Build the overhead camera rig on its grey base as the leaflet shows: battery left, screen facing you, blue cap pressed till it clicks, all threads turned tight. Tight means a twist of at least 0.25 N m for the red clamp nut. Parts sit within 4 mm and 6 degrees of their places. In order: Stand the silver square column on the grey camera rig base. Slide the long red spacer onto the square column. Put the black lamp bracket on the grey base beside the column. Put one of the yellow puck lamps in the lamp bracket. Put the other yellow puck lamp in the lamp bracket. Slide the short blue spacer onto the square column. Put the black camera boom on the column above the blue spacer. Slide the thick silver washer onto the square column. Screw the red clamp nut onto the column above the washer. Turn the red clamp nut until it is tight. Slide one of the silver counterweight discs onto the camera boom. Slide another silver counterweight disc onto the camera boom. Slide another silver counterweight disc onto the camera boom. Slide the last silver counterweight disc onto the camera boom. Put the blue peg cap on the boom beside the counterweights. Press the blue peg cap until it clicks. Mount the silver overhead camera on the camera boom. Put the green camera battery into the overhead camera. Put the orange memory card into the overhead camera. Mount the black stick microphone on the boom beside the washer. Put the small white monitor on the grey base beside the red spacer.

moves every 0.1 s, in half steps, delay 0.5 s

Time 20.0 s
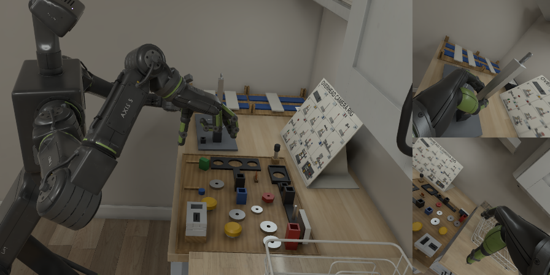C527 R511604453517599504597483518096t515489624i523603625m506605625r490540567l479539560e449609396 L525655619593535507509496400014t515471624i524442625m506441625r490457556l478458551e424655634

R543536508514534500500t500505500i500495500m500495500 L478490499t501500500i500495500m500496500r500501505l500501503
R539534508514534498500t500503500m500496500 L452480497r500501503l501501505
R537534510516534498500t500504500e520500513 L433466500500502502500r500500502l501501504
R535532509517534496500i500498500m500497500 L423456503501506506500r500500502
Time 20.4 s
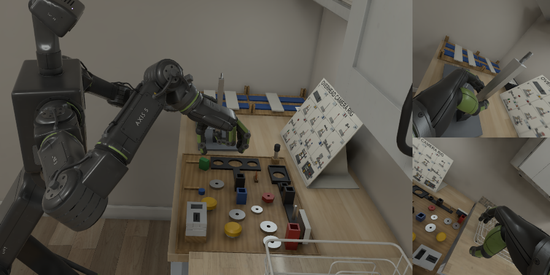C527 R522613456515598509599485501064t515507624i524585626m506587625r490540566l479539560e452610397 L525655619593535507509496400022t514474624i523437625m506436626r490457556l478458551e423655634

R533530509515534496500t500501500i500499500m500499500 L432448506502514512500r500500502l500500502e460456540
R533532509515534496500t500501500 L450444511503520521500r500500502
R535532509515534494500i500501500 L462444512506524525500r500500502l500500501
R533532507515534492500 L466450511508526526500r500500502
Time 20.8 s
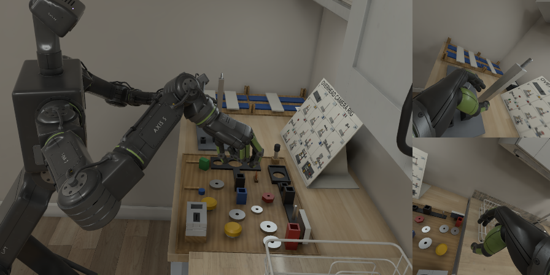C527 R532622457518597516596487474050t515514624i524578626m506579625r490540566l479539560e457611399 L518653618593536507509496400030t515476624i523431626m507431626r490459561l478460556e421655635

R531530507513534492500 L468452511509526524500
R531530507513534492500 L470454512509526524500r500501501
R531532509513534492500 L472456512511526524500
R531532509514534490500 L472460512511526522500
